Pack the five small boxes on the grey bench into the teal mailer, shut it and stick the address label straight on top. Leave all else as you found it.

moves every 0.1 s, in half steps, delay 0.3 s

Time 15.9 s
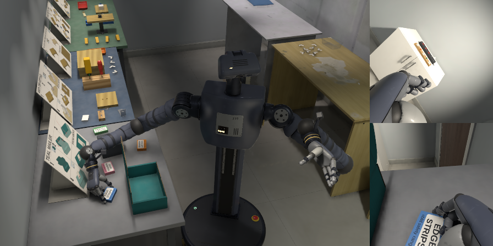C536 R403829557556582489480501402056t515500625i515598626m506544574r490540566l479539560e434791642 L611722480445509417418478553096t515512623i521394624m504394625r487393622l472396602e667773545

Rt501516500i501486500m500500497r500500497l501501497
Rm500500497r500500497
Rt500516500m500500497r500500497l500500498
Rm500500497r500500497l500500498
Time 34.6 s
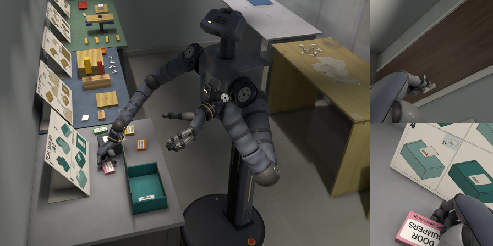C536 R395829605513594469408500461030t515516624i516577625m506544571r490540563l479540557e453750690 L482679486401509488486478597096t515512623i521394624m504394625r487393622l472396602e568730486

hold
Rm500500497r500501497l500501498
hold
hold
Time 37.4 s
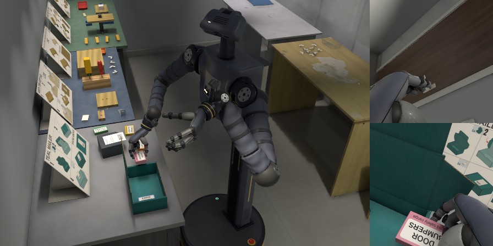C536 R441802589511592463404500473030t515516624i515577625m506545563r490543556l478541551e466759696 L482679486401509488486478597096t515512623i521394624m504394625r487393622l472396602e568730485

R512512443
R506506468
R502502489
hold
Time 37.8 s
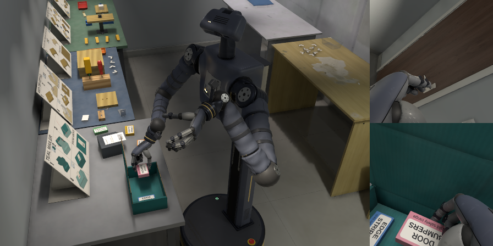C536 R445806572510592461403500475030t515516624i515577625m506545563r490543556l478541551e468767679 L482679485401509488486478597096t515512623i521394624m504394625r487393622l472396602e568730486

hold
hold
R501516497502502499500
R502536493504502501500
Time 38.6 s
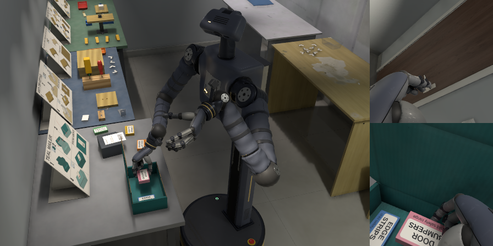C536 R445815569509593464403500476030t515516624i515577625m506545563r490543556l478541551e470770675 L482679486401509488486478597096t515512623i521394624m504394625r487393622l472396602e568730486

R501540496e508506487
R501532496t500514498i502487498
R501518497t500505500i501495500
Rt500499500i500501500
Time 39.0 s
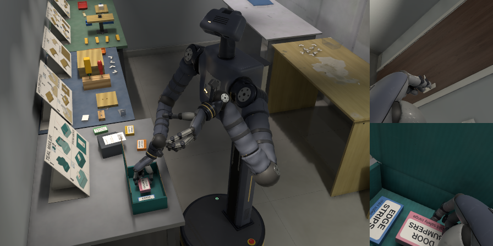C536 R446825568509594467403501475030t515516624i515577625m506545563r490543556l478541551e472771671 L482679486401509488486478597096t515512623i521394624m504394625r487393622l472396602e568730486

Rt500498500i499502500
Rt500497500i499503500
Rt500496500i500504500
Rt500495500i500506500m500499505r500498504l500500503
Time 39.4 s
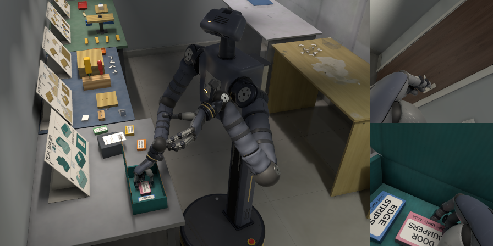C536 R446828567509594467403500475033t515514624i515579626m506545563r490543556l478541551e473772670 L482679486401509488486478597096t515512623i521394624m504394625r487393622l472396602e568730486

Rt500497500m500498507l500499503
Rm500498508r500498507l501498506
Rm500500506r500500504l500499504
Rm500501504r500500504l500500503
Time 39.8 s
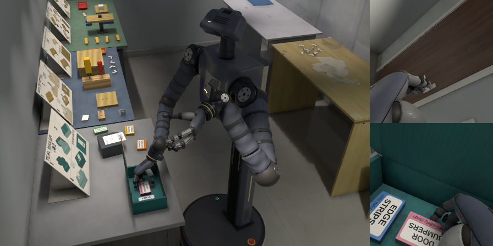C536 R446828567509594467403500475040t515509624i514585626m506544567r490541559l478541553e473772670 L482679486401509488486478597096t515512623i521394624m504394625r487393622l472396602e568730486

Ri501500500l500500502
Rr500500502
Rm500500501r500500502
Rl501500501
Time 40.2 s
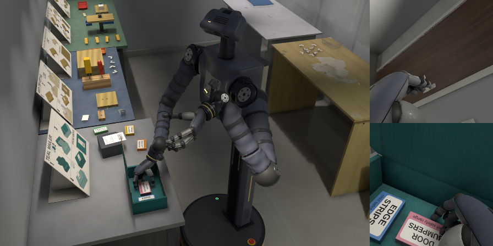C536 R446828567509594467403500475041t515509624i515585626m506544574r490541565l478540558e473772670 L482679486401509488486478597096t515512623i521394624m504394625r487393622l472396602e568730486

R500496500r500499501
R500478500
R499456503l500499501
R498432511498502501500
R495416523499506503500t500498500i500502500e481486525
R490426552495514504500e489486548
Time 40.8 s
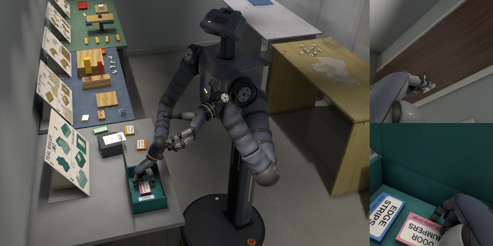C536 R446824567509594467403500475041t515509624i515585626m506544574r490540566l479540559e472771671 L482679486401509488486478597096t515512623i521394624m504394625r487393622l472396602e568730486

R485446581491522503500t500498500e506486574
R483462599489526504500e517486587
R480468602489528506500e522480590
R480470602489528506500e523474587
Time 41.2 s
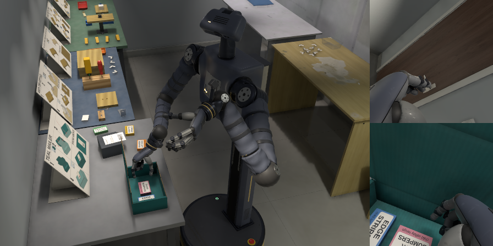C536 R444809576504593463401498483043t515507624i515587626m506544574r490540566l479539560e471768682 L482679485401509488486478597096t515512623i521394624m504394625r487393622l472396602e568730486

R480472602489528506500e523468587
R480474602489528506500e525462585
R477476601489530504500e523454581
R475480600489530504500e520448576
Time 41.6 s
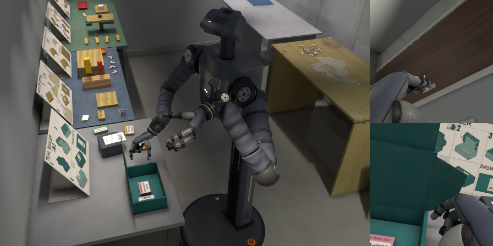C536 R440801598492589456400493504043t515507624i515587626m506544574r490540566l479539560e476763701 L482679486401509488486478597096t515512623i521394624m504394625r487393622l472396602e568730486

R470484599489530506500e518444570
R466490598489530506500e516442564
R462496598489530506500e513440557
R457502595489530506500e510442547
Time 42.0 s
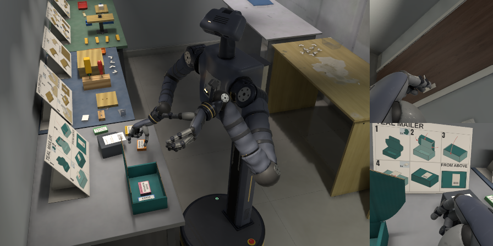C536 R434796620478585451404491527043t515507624i515587626m506544574r490540566l479539560e481751718 L482679486401509488486478597096t515512623i521394624m504394625r487393622l472396602e569730486

R454506594487530506500e507446538
R451512591487530506500e504454530
R446516588489530506500
R443522585489530506500
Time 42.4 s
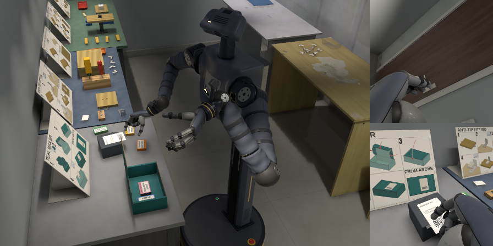C536 R425795641464579451413490549043t515507624i515587626m506544574r490540566l479539560e483738729 L482679486401509488486478597096t515512623i521394624m504394625r487393622l472396602e569730486

R442526583489530506500e525508506
R441530580489528506500e548538498
R440532578489528506500e559560486
R440534578491530505500e559572474
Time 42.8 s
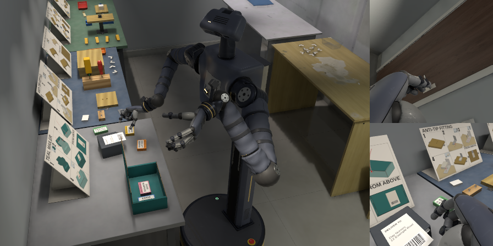C536 R412799661449573453426492567043t515507624i515587626m506544574r490540566l479539560e486734732 L482679486401509488486478597096t515512623i521394624m504394625r487393622l472396602e568730486

R439534576491530505500e552580459
R438534572489528506500e543582447
R440532567489526506500e531576441
R457526553493520504500e512552454
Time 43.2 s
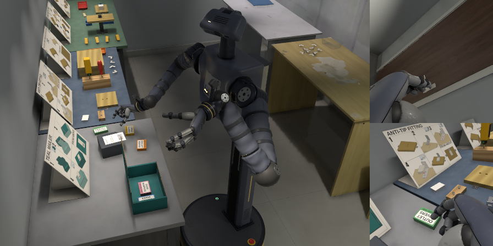C536 R398806678437567460443496582043t515507624i515587626m506544574r490540566l479539560e497748727 L482678486401509488486478597096t515512623i521394624m504394625r487393622l472396602e568730486

R472516535496514501500e497526472
R484506516e494510487
Re496504495
hold
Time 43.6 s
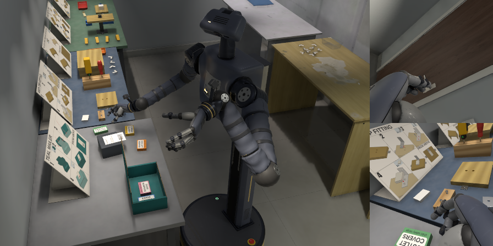C536 R387812692429562467458500591043t515507624i515587626m506544574r490540566l479539560e500759718 L482679486401509488486478597096t515512623i521394624m504394625r487393622l472396602e568730486

hold
hold
hold
R485514493501500497500
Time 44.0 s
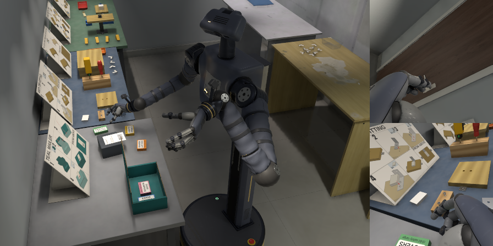C536 R386812694428562468459500591043t515507624i515587626m506544574r490540566l479539560e500760718 L482679486401509488486478597096t515512623i521394624m504394625r487393622l472396602e568730486

R470526485504500494500
R459536478505500490500
R454542476504500488500e444514460
R459544478505500490500e448512459
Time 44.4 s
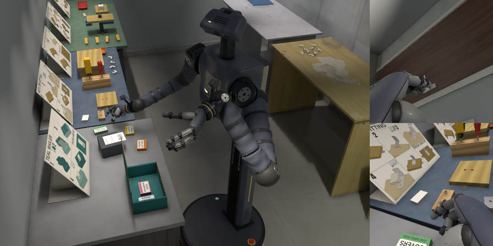C536 R383815692430564469459500591043t515507624i515587626m506544574r490540566l479539560e496762715 L483678486401509488486478597096t515512623i521394624m504394625r487393622l472396602e568730486

R469544483504500492500
R482540489
R488530496501500497500
R495518498
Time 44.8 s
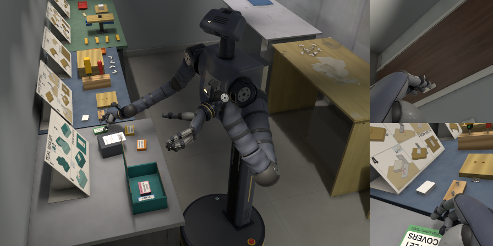C536 R374825687435570471459500591043t515507624i515587626m506544574r490540566l479539560e486765705 L482679486401509488486478597096t515512623i521394624m504394625r487393622l472396602e568730486

hold
hold
Rt500504500i500497500
Rt500512500i500489500
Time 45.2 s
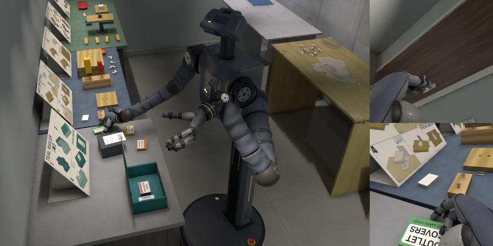C536 R372829687435571471459500591043t515507624i515587626m506544574r490540566l479539560e484766702 L482679486401509488486478597096t515512623i521394624m504394625r487393622l472396602e568730486

Ri500489500
Rt500501500i500497500
Rt500503500i500498500m500500499r500500499l500501499
Rt501510499i501492499m500500497r500500497l501500497
Rt501516498i501485498l501500497
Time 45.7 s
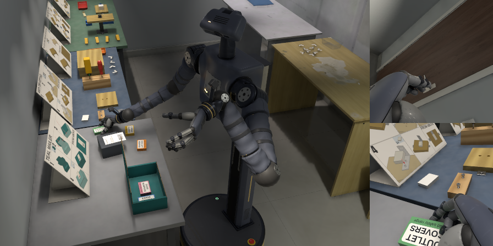C536 R372829687435571471459500591033t515513625i515579626m506544574r490540566l479539560e484766702 L482679486401509488486478597096t515512623i521394624m504394625r487393622l472396602e568730486

Rm500500497r500500497l501501497
Rt501519497i502482497m500500497r500500497l501500497
Rm500500497r500500497l500500498
Rt501519497m500500497r500500497l500500498
R500498500m500500497r500500497l500500498
R500480500
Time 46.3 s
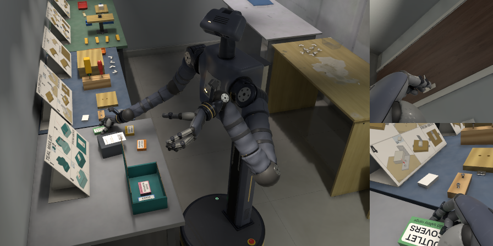C536 R372829687435571471459500591030t516516624i515577626m506544570r490540562l479539555e484766702 L482679486401509488486478597096t515512623i521394624m504394625r487393622l472396602e568730486

R503458497m500500497r500501498l500501498
R516436484501494502500e512478542
R531424468498488501500m500500497e518470553
R545430453498482501500m500501498r499501499l500501499e526472550
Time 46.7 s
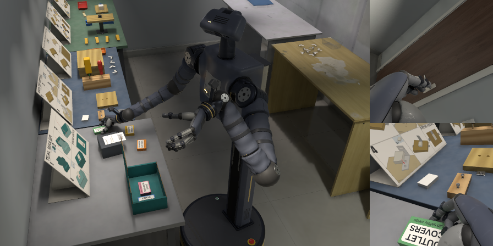C536 R372826687435571471459500591030t515516625i516577626m506544567r490540558l479539553e485765704 L482679486401509488486478597096t515512623i521394624m504394625r487393622l472396602e568730486

R555440439498478501500e528476543
R560446433500476500500e526476540
R560448433500476500500m500500499r500502499e522476535
R562450434498476501500e517474532
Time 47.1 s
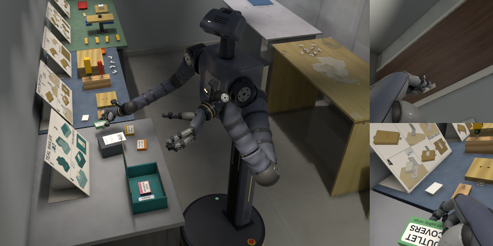C536 R380811678438570464450500587030t515516625i516577626m506545563r490541557l478541552e490759715 L482679486401509488486478597096t515512623i521394624m504394625r487393622l472396602e568730486

R560448435498474501500e512474530
R560448433498474501500e508476525
R560448433498476501500e505478520
R561452431498476501500e501482515
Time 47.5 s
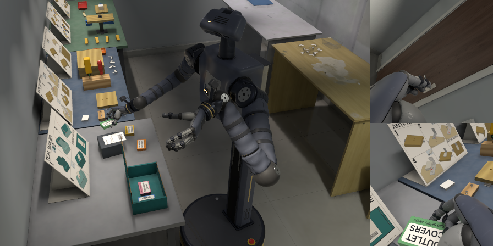C536 R394800663445570454436500577030t515516625i516577626m506545563r490543556l478541551e494754722 L482679486401509488486478597096t515512623i521394624m504394625r487393622l472396602e568730486

R560454429498474501500e497488510
R559460427498474501500e492496503
R556466424498474501500e490504495
R554474418498474501500e488512485
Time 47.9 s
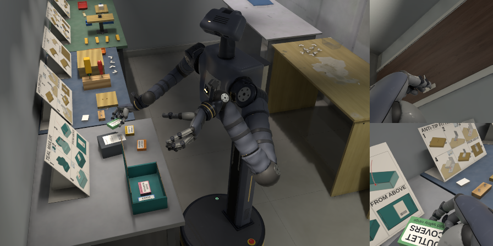C536 R408789648455569444423501563030t515516625i516577626m506545562r490543556l478541551e495751725 L482679486401509488486478597096t515512623i521394624m504394625r487393622l472396602e569730486

R553482414498472501500e487522475
R550490411498472501500e486530467
R547498410498472501500e486536458
R544506407498474501500e488540451
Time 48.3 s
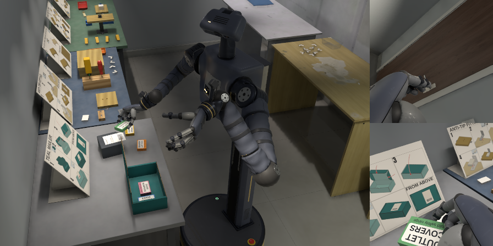C536 R420782630466568435412501547030t515516625i516577626m506545562r490543556l478541551e492754722 L482678486401509488486478597096t515512623i521394624m504394625r487393622l472396602e568730486

R540514406498474501500e488540447
R536522407498474501500e488536445
R534530408498474501500e488534445
R530536409498474501500
